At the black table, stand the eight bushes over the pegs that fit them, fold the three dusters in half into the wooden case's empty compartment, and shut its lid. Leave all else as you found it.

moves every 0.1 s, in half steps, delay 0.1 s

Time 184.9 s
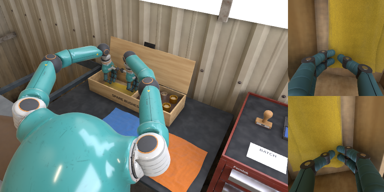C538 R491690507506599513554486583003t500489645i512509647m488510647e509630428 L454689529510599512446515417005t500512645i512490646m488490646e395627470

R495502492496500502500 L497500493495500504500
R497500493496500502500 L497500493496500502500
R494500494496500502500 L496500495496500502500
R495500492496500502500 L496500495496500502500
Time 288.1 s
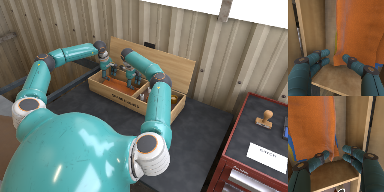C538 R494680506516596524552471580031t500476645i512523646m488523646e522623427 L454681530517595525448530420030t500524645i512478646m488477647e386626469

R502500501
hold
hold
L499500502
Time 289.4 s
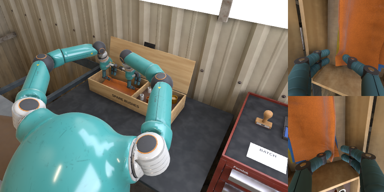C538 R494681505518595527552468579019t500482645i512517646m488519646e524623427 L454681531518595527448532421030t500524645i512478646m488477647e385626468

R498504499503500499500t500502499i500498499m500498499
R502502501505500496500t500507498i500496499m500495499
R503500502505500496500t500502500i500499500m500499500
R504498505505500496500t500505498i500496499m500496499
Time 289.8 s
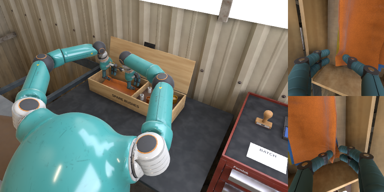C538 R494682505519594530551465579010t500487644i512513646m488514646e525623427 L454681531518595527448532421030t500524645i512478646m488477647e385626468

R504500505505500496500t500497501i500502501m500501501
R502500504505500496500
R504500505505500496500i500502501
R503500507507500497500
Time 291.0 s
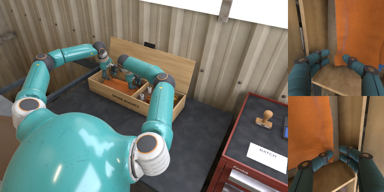C538 R496682509526588540548452574013t500485645i512514647m488515647e526623426 L454681531518595527448532421030t500524645i512478646m488477647e385626468

hold
hold
hold
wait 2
R498496499 L500496500
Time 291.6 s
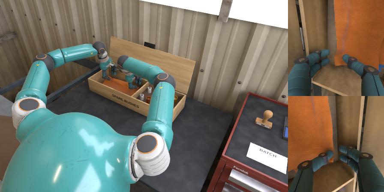C538 R496682509526587541548451573013t500485645i512514647m488515647e526623426 L454681531518595527448532421030t500524645i512478646m488477647e385626468

R498492499497500501500 L499492497
R499482497496500502500 L499484497
R498476496496500502500 L498478496
R497470493495500504500 L496472495499500502500
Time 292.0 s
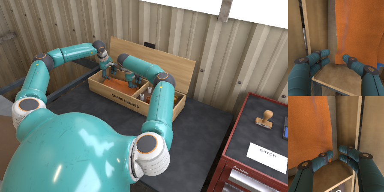C538 R496678508525588539548453574013t500485645i512514647m488515647e525622426 L454678530518595527448532421030t500524645i512478646m488477647e385625468

R494466487492500505500 L495468490
R494462480491500506500 L494464484496500502500
R491460470487500508500 L490460479
R488460464485500509500e508472495 L489460474
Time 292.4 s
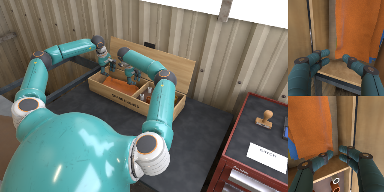C538 R494671504521592533550461577013t500485645i512514647m488515647e527618425 L452670527517595525448530420030t500524645i512478646m488477647e383621467

R486460460485500509500e507472493 L488460471497500501500e486486496
R487464461486500507500e509478494 L490460475496500502500e491476492
R490472467487500508500e505482496 L491468477
R494478477491500506500e504488498 L494474484
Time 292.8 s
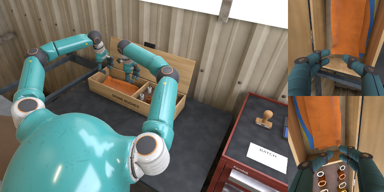C538 R491663496515596523552472581013t500485645i512514647m488515647e528613424 L450662521515596524447528420030t500524645i512478646m488477647e380616466

R495486485493500503500 L495486490
hold
hold
R500500500 L500500500
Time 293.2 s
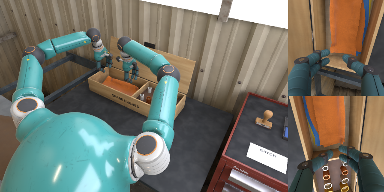C538 R490661494513597520553476581013t500485645i512514647m488515647e529612424 L449660520515596524447528420030t500524645i512478646m488477647e379615465

hold
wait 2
R505498489t500491500i500509500m500509500 L507494497t500508500i500491500m500492500
R507496474t500483500i500517500m500517500 L513484494501500498500t500517500i500483500m500483500
R513494454499502502500t500475500i500525500m500524500 L525472490505500496500t500519500i500481500m500481500
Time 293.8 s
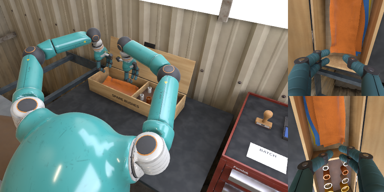C538 R491661492514597520553475581020t500481645i512517647m488518647e531611423 L450659519516596524448528420036t500527646i512474647m488474647e379614465

R516494434t500478500i500523500m500522500 L535462487509500494500i500486500
R522492419499500502500i500515500 L544450483513500492500
R524490408496500502500e570484462 L549442479513500492500
R526488402e566478457 L552440479513500492500
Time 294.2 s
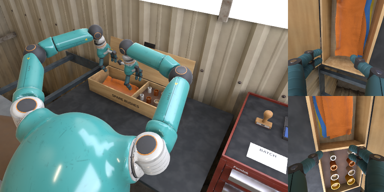C538 R495660477513597520553476581067t500458645i512541647m488541647e545609416 L458650517520593530449537422068t500543645i512458647m488458647e382611465

R526488402 L554440480514500493500
R525488407497500501500 L554440483513500492500
R526490412494500501500 L555444486513500492500
R526492419 L559448490513500492500
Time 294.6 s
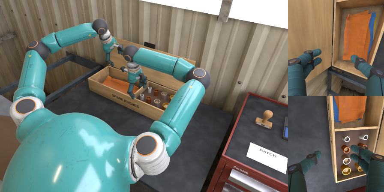C538 R500657456512597519553478581069t500456645i512542647m488542647e558606407 L469637513526588539452547426069t500544645i512458647m488458647e388606465

R525494425496500502500 L562450497512500493500
R525496433 L565452502509500494500
R526496438497500501500 L569454504509500494500
R525498440497500501500 L569456507509500494500
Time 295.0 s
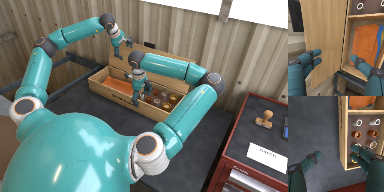C538 R505656441511598517554479582069t500456645i512542647m488543647e567605398 L483626512530584546454555430069t500544645i512458647m488458647e400602464

R524498441496500502500e532490454 L568456506509500494500
R524498441 L565460506510500495500
R523498443497500501500 L562464507510500495500
R522498448 L554478509508500495500
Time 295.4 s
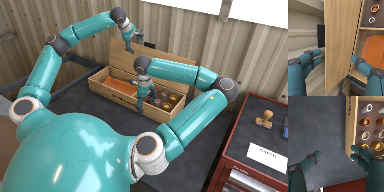C538 R510655428510598516554481582069t500456645i512542647m488543647e573603388 L498617514533579551456561434069t500544645i512458647m488458647e414599461

R521498454497500501500 L547492512505500496500
R517498459 L538510515504500498500
R516500465 L530522517
R512500470 L521530519
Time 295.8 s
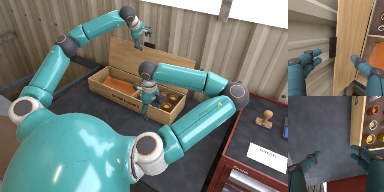C538 R514655418509598515554482582069t500456645i512542647m488543647e578603380 L507617516535577554458564436069t500544645i512458647m488458647e423600460

R510500478 L518530516
R506500487 L513526516
R503500492 L512522515
R501500496 L508518513
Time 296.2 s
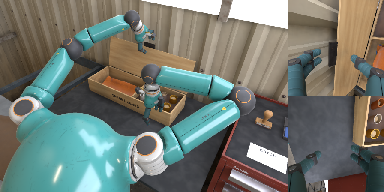C538 R516655414509598515554482582069t500456645i512542647m488543647e579603376 L511622520535577554458564436069t500544645i512458647m488458647e427603460

R502500497 L507518512
L505512508
L504506505
L501502503
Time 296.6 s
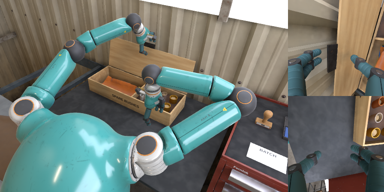C538 R517655413509598515554483582069t500456645i512542647m488543647e579603376 L512626522535577554458564436069t500544645i512458647m488458647e428604460

hold
L500500500
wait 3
Lt500496500i500504500m500504500
Lt500488500i500512500m500512500
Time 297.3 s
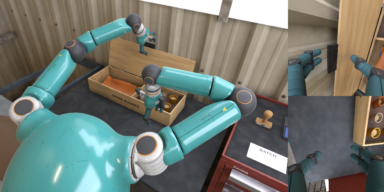C538 R517655413509598515554483582069t500456645i512542647m488543647e579603376 L513626522535577554458564436069t500543645i512458647m488458647e428604460

Lt500488500
Lt500488500i500512500m500512500
Lt500488500i500512500m500512500
Lt500488500i500512500m500512500
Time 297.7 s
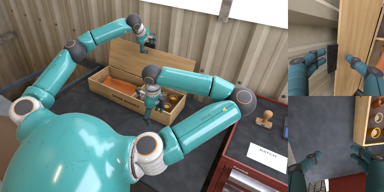C538 R517655413509598515554483582069t500456645i512542647m488543647e579603376 L513626522535577554458564436041t500529646i512471647m488471647e428604460

Lt500496499i500503499m500503499
Lt500486496i500511497m500511497
Lt500498499i500502499m500502499
Lt500487496i500510497m500510497
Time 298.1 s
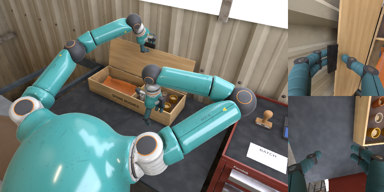C538 R517655413509598515554483582069t500456645i512542647m488543647e579603376 L513626522535577554458564436019t500517643i512481645m488481645e428604460

Lt500482492i500515495m500515495
Lt500477489i500519493m500519493
Lt500486494i500513496m500513496
Lt500489496i500510497m500511497
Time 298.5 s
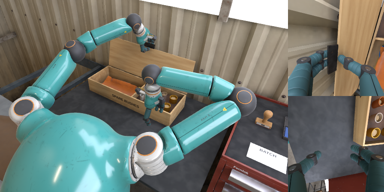C538 R516655413510598515554483582069t500456645i512542647m488543647e579603376 L512626522535577553458563435011t500513642i512485644m488485644e429604460

Lt500492497i500507498m500508498
Lt500495499i500505499m500505499
Lt500498500i500503499m500503499
Lt500500501i500501500m500501500
Lt500502501i500499500m500500499
Lt500503502m500499500
Lt500504502i500499500m500499500
L500500500i500499500m500499500
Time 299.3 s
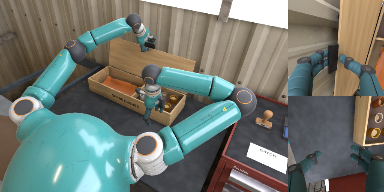C538 R517655413509598515554483582069t500456645i512542647m488543647e579603376 L513626522535577554458564436016t500516644i512483646m488483646e429604460

L498500496t500503501i500498500m500498500
L495498492
L494498491501500498500t500502500
L494496491t500502501i500500501m500500501
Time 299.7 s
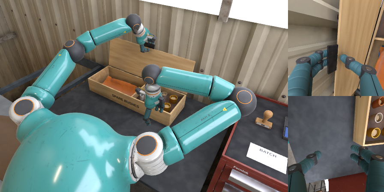C538 R517655413509598515554483582069t500456645i512542647m488543647e579603376 L512625521535576554458565436021t500519645i512481646m488481646e426604460

L494498491
L494498491
hold
hold
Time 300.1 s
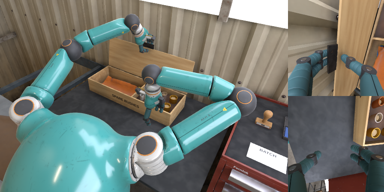C538 R517655413509598515554483582069t500456645i512542647m488543647e579603376 L511625520536576554459565436023t500520646i512481647m488481647e424604461

hold
L497500493501500498500
L493498486503500499500
L489496483503500499500
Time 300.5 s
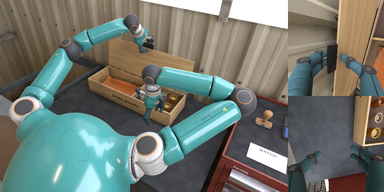C538 R517655413509598515554483582069t500456645i512542647m488543647e579603376 L510625518536576555459566437022t500520646i512481647m488481647e422603462

L488496482
L487498480501500498500
L485498479
L485500476503500499500
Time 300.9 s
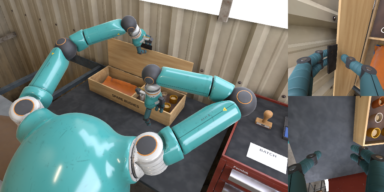C538 R517655413509598515554483582069t500456645i512542647m488543647e579603376 L507624514537575556459567438022t500520646i512481647m488481647e417603463

L484500473504500498500
L482502472
L481502471501500498500
L479504470502500497500
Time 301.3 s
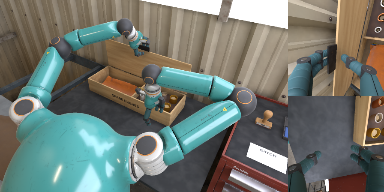C538 R517655413509598515554483582069t500456645i512542647m488543647e579603376 L503625508537573558460569439022t500520646i512481647m488481647e410602464

L479506467504500498500
L480510465
L480510465503500499500
L477512466502500497500
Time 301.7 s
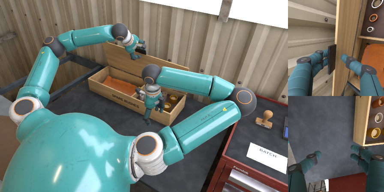C538 R517655413509598515554483582069t500456645i512542647m488543647e579603376 L499626501538571560461571441022t500520646i512481647m488481647e404602464

L477514466502500497500
L477518466504500498500
L480520465504500498500
L480522465
